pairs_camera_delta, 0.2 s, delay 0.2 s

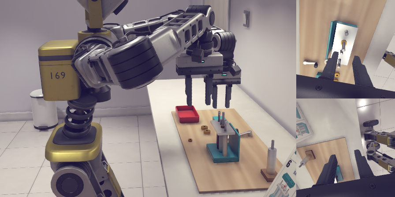R 130 5 964, 3 96 29, -100 5 -5, 37. L 242 19 1241, 2 95 30, -100 3 -5, 31. Base. Camera 581, -3 -96 -29

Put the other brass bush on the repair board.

R: position x=+0 y=+0 z=+0 | L: position x=+8 y=+5 z=-8 rotation rx=-0.2 ry=+0.1 rz=-0.4
